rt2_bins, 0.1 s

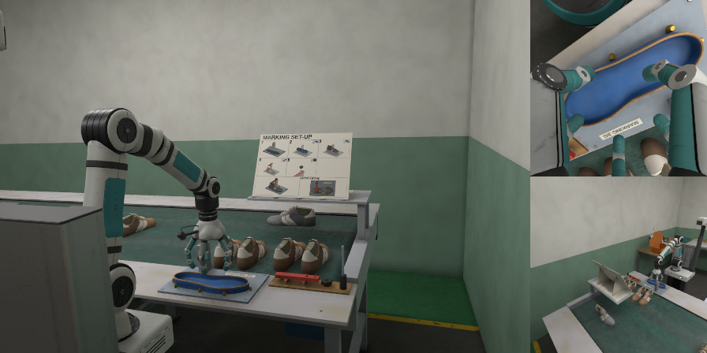R 486 -46 86, 0 1 -100, 99 10 0, 99, tips 0 -58 147, 55 -18 146, 34 47 146, -34 47 147, -55 -18 147. Base. Camera -610 -655 578, 92 34 -17, 34 -94 -5

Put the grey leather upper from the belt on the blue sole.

0 128 128 135 128 128 128 95 128 128 128 128 128 128 128 128 128 128 128 128 128 128 128 128 128 128
